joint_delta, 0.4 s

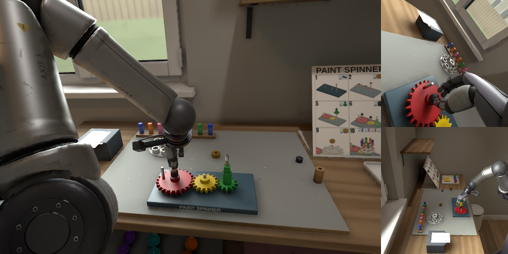R joints 147 -12 -54 139 104 -51 -121, 349 -334 90, 0 0 -100, 99 -12 0, 11, tips 13 27 104, 20 52 105, 6 51 106, -8 34 56. Torso joints 694. Base. Camera -146 -245 435, 87 -25 -43, -30 -95 -6

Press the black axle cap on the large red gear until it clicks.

R497502502500505500496491t500506499i500495500m500496499r500500500
